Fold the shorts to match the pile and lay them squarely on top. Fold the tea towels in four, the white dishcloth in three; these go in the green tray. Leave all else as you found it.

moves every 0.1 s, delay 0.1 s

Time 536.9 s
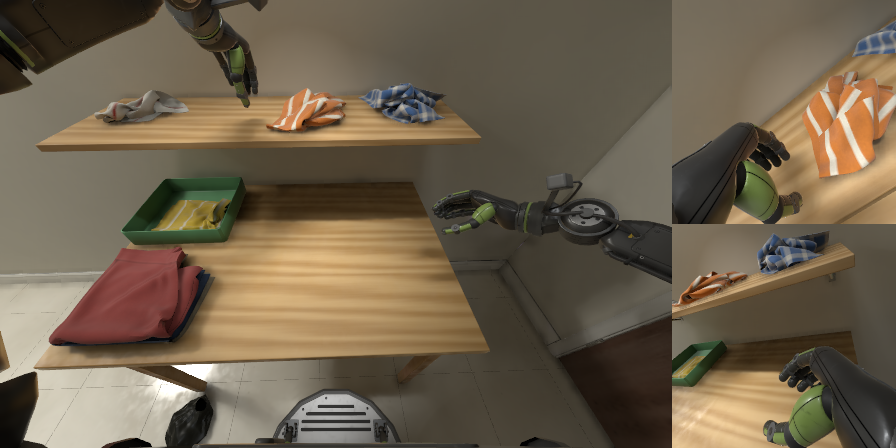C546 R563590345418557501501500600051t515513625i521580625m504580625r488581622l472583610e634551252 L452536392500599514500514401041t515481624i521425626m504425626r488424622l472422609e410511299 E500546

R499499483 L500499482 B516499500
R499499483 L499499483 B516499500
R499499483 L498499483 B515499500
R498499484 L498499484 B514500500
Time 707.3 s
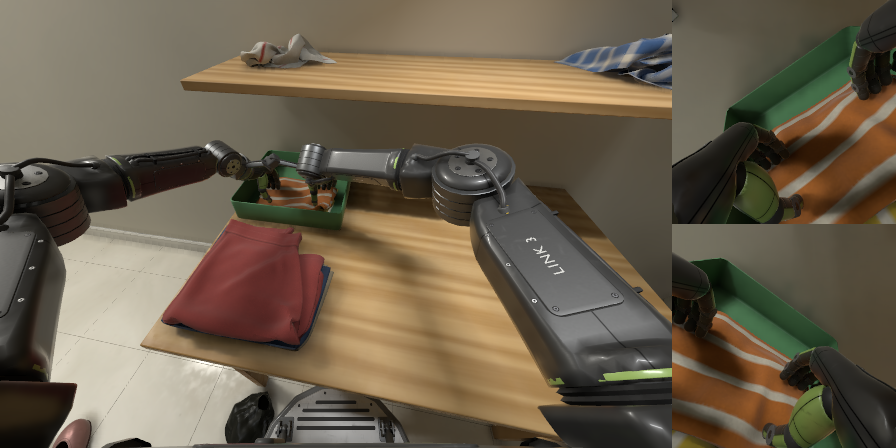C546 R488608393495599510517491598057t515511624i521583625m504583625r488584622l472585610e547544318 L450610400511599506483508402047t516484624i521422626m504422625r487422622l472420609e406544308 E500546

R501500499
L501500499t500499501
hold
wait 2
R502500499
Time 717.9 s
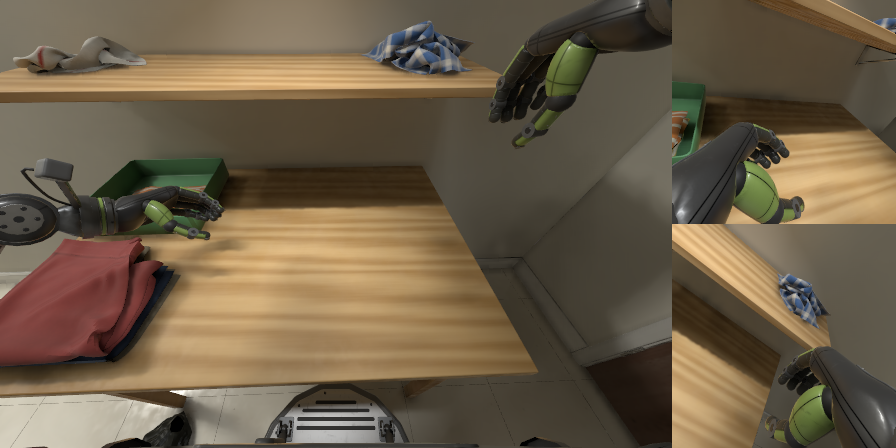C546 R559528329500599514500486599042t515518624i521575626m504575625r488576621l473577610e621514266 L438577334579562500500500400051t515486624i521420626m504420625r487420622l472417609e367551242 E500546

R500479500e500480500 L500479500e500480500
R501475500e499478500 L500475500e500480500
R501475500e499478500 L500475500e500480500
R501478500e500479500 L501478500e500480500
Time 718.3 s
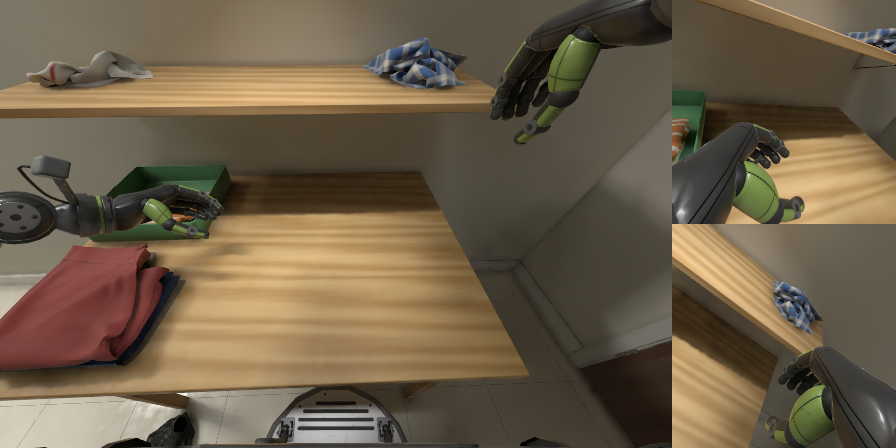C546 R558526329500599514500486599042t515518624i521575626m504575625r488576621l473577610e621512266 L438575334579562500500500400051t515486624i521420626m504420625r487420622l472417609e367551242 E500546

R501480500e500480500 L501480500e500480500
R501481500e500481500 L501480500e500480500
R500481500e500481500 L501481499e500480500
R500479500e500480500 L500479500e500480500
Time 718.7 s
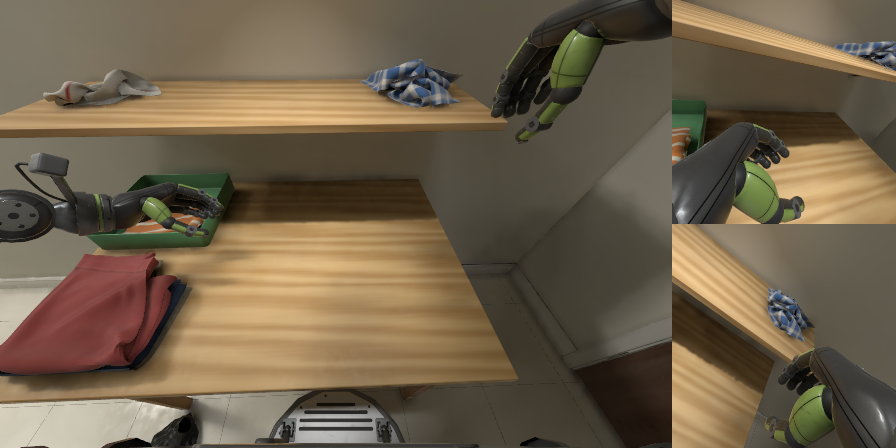C546 R559526329500599514500486599042t515518624i521575626m504575625r488576621l473577610e621514266 L438575334579562500500500400051t515486624i521420626m504420625r487420622l472417609e367552242 E500546

R501479499e500480500 L500479500e500480500
R501480499e501481500 L501480500e500480500
R501481500e500480500 L501480499e500480500
R501484500e501481500 L501483499e500480500
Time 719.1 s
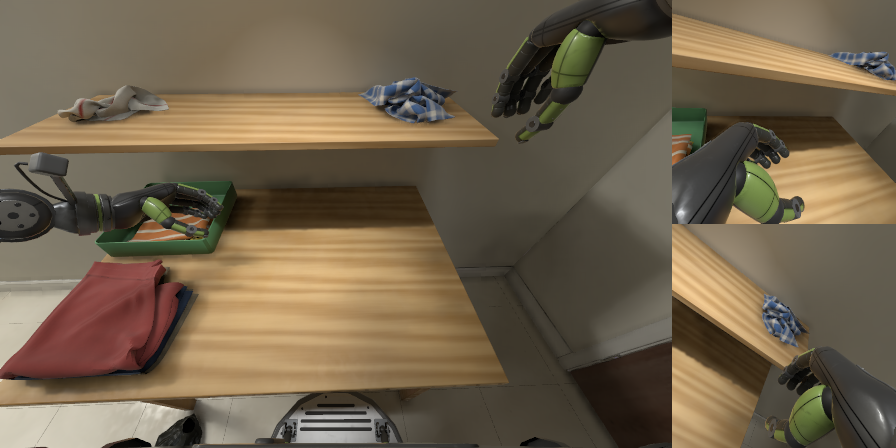C546 R558526329500599514500486599042t515518624i521575626m504575625r488576621l473577610e621514266 L438575334579562500500500400051t515486624i521420626m504420625r487420622l472417609e367552242 E500546

R501489499e502486500 L500490500e500484500
L500496500
hold
hold
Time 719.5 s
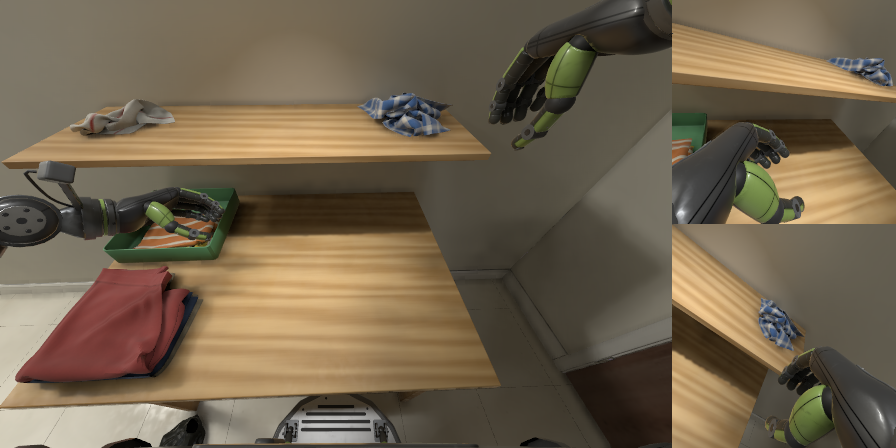C546 R559529329500599514500486599042t515518624i521575626m504575625r488576621l473577610e622515266 L438578334579562500500500400051t515486624i521420626m504420625r487420622l472417609e367552241 E500546

R500498499
hold
R501500504
R502501515
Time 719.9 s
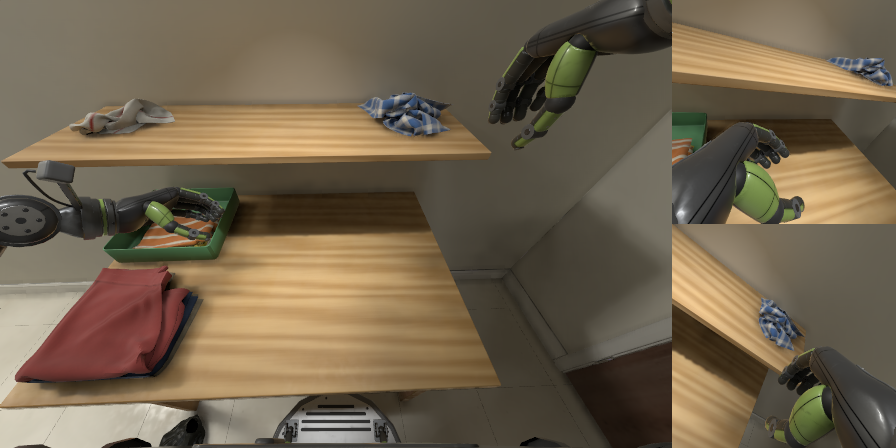C546 R559528329500599514500486599042t515518624i521575626m504575625r488576621l473577610e621515267 L438578334579562500500500400051t515486624i521420626m504420625r487420622l472417609e367552241 E500546

R503503524499500501500
R504503528
R504504531500500501500
R504504533
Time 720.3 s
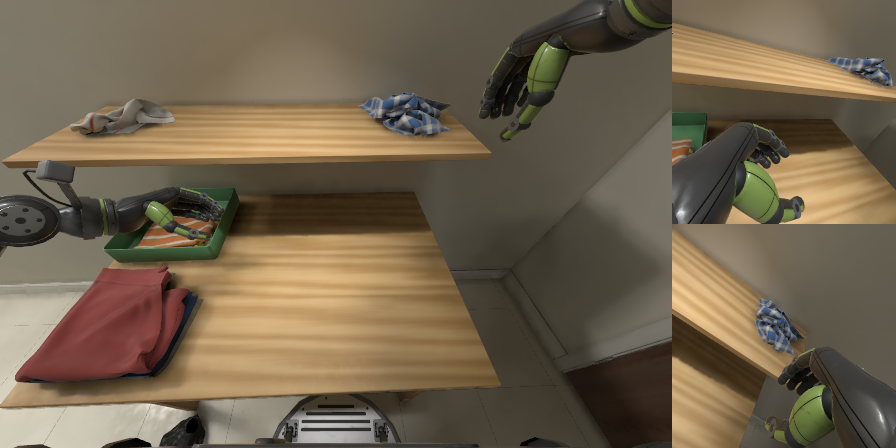C546 R560530340499599513500487599042t515518624i521575626m504575625r488576621l473577610e619515272 L438578334579562500500500400051t515486624i521420626m504420625r487420622l472417609e367552241 E500546

R505504534500500501500e492499513
R505504536e490498514
R504504537500500501500e489500516
R504504538e488501518
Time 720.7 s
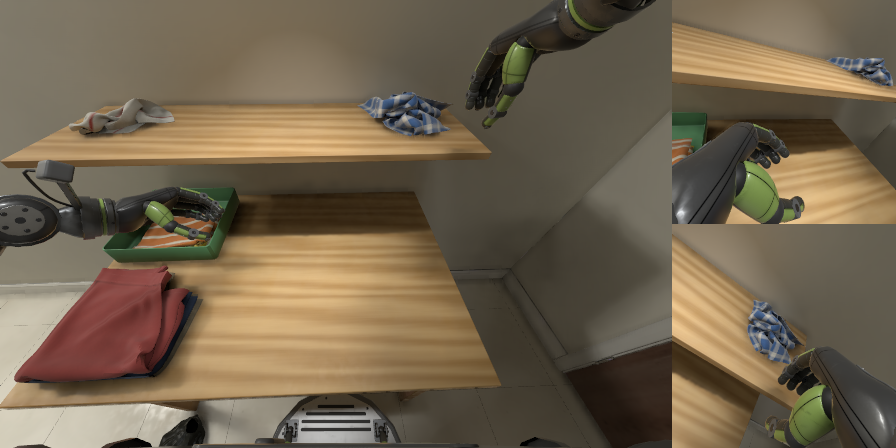C546 R561532356498599512500488599042t515518624i521575626m504575625r488576621l473577610e615515279 L438577334579562500500500400051t515486624i521420626m504420625r487420622l472417609e367552241 E500546

R505504538500500501500e487501519
R505504536e487501518
R504504533500500501500e486501517
R504503531
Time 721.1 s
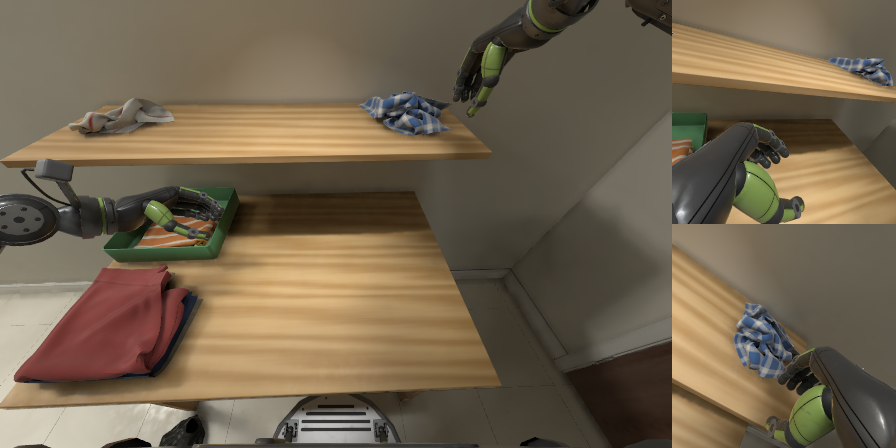C546 R563535373497599511500489599042t515518624i521575626m504575625r488576621l473577610e608515287 L438577334579562500500500400051t515486624i521420626m504420625r487420622l472417609e367552241 E500546

R504502528501500501500
R503502526501500501500
R503502521
R502501510
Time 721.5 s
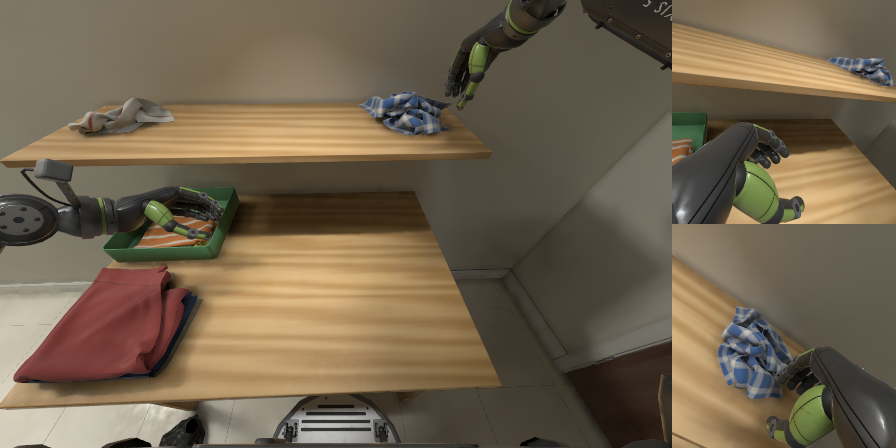C546 R565536385495599510500490599042t515518624i521575626m504575625r488576621l473577610e602516294 L438577334579562500500500400051t515486624i521420626m504420625r487420622l472417609e367552241 E500546

hold
hold
hold
R502505505499504500500t500501500i500498499r500497500l500497500
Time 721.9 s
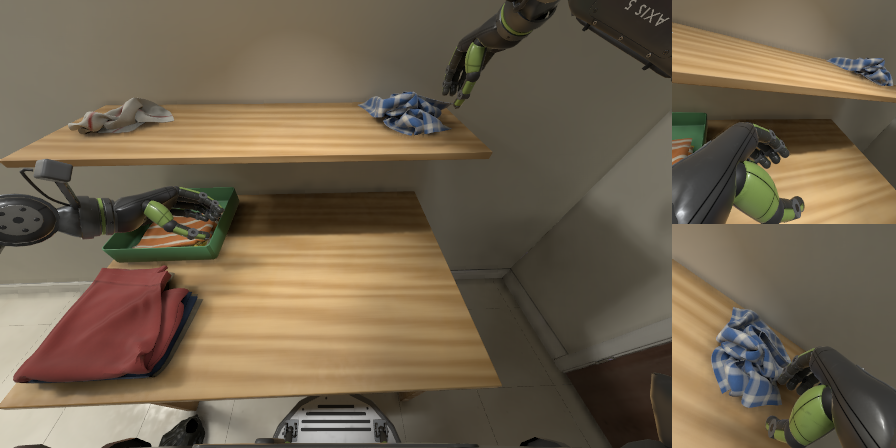C546 R565537387495599511500489599042t515518624i521575626m504575625r488576621l473577610e602516294 L438577334579562500500500400051t515486624i521420626m504420625r487420622l472417609e367552241 E500546

R502511511497508500500t501508499i500494499m500499500
R502515514496510499500t500503501i500497500m500497501
R502516515496511499500t501509499i500496500m500498500
R502517515496512499500t500498500i500501500m500498500
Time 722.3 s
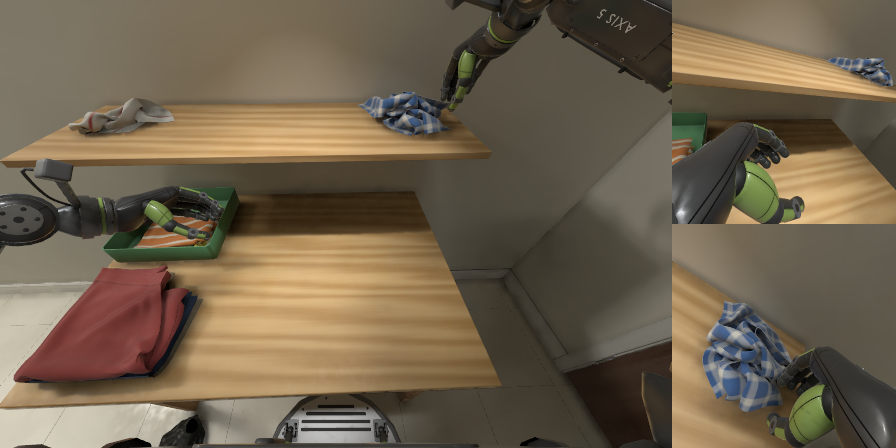C546 R566542392497600506512494599034t515523624i521571625m504574625r488573621l473575610e596517299 L438577334579562500500500400051t515486624i521420626m504420625r487420622l472417609e367552241 E500546

R503516514497511499500t500498500
R503514513497510498500
R502513511497509499500
R501507506
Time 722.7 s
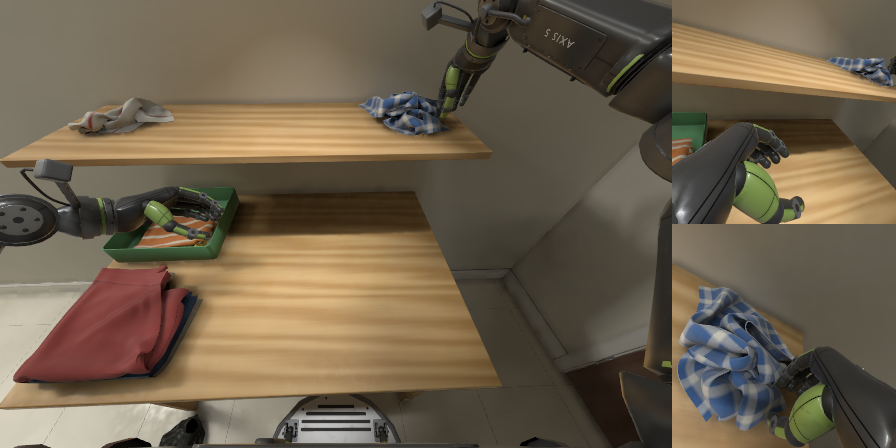C546 R566550398500600501528499596035t515522624i521572625m504573625r488573621l473575610e587519305 L438577334579562500500500400051t515486624i521420626m504420625r487420622l472417609e367552241 E500546

R502502501500502499500
R502499498
hold
hold
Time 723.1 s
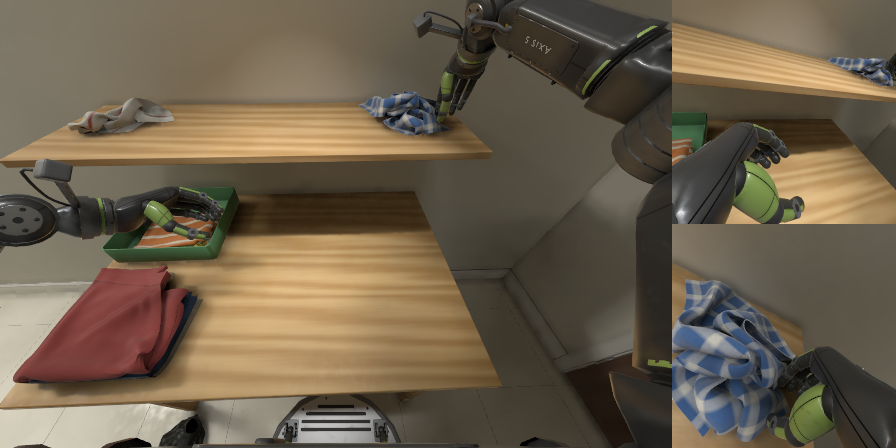C546 R567551399500600500531500595035t515522624i521572625m504572625r488573621l473575610e586519306 L438577334579562500500500400051t515486624i521420626m504420625r487420622l472417609e367552241 E500546

hold
R502501500500497501500t500501500r500495500l500495500
R503503500500494500500t500509499i500496500m500498500
R504504500500493500500t500503500i500497500m500496500r500498500l500498500
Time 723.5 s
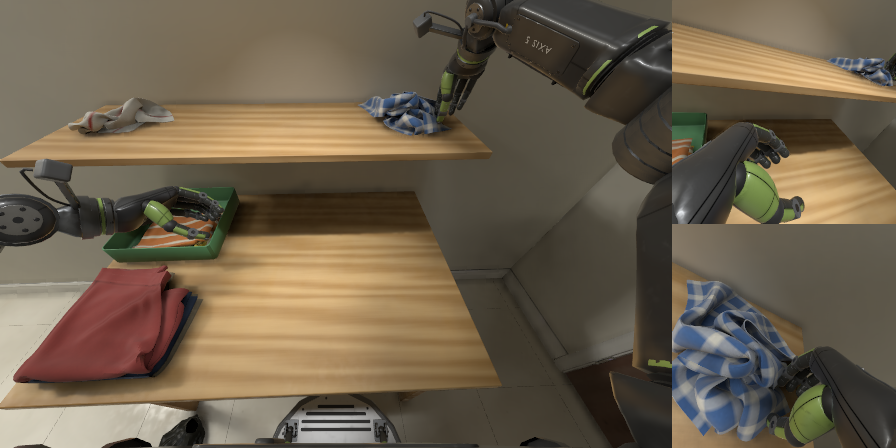C546 R567552400500600500528500596035t515522624i521572625m504572625r488570621l473572610e587520306 L438577334579562500500500400051t515486624i521420626m504420625r487420622l472417609e367552241 E500546

R503505500500492500500t501510498i500495499m500497499r500498500l500498500
R503505500500491500500t500498500i500499500m500498500r500501500l500501500
R503505500500492500500t500502500i500499500r500496500l500496500
R503504501501493500500t500504499i500498500m500499500
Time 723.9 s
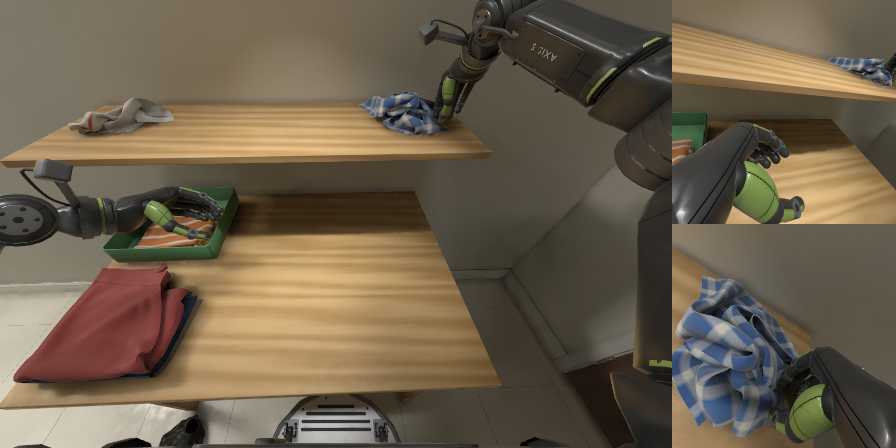C546 R568554400500600500516500599025t516529623i521568625m504569625r488568621l473570610e589522305 L438577334579562500500500400051t515486624i521420626m504420625r487420622l472417609e367552241 E500546

R503503500501494500500
R502502499500496501500t500504500r500498500
Rt500499500l500499500
R501500499500500500500t499497501r500499500
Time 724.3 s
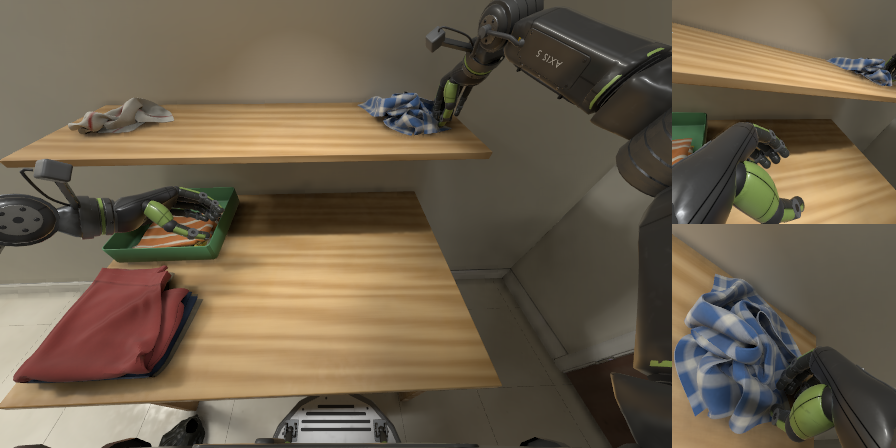C546 R568556401500600500508500600019t516533623i521566625m504568625r488564621l473567610e591523305 L438577334579562500500500400051t515486624i521420626m504420625r487420622l472417609e367552241 E500546

Ri500501501r500499500l500498500
Rt500498501
Rt500498501m500500501
Rr500499500
Rm500499500l500499500
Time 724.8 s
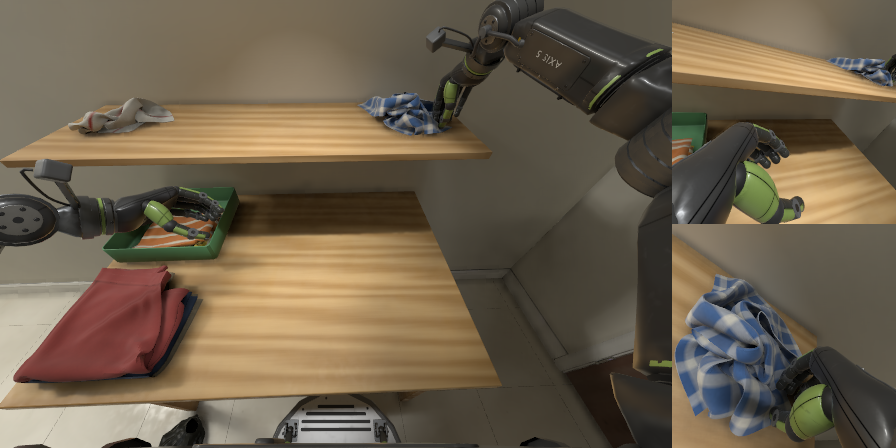C546 R568556401500600500509500600023t515529624i521566625m504568625r488562621l472564610e591523305 L438577334579562500500500400051t515486624i521420626m504420625r487420622l472417609e367552241 E500546

R501500499r500498500
R501501499m500499500
hold
hold
R501501499
Rl500499500
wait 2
Ri501500500
R501502499t500501500
hold
R501501498
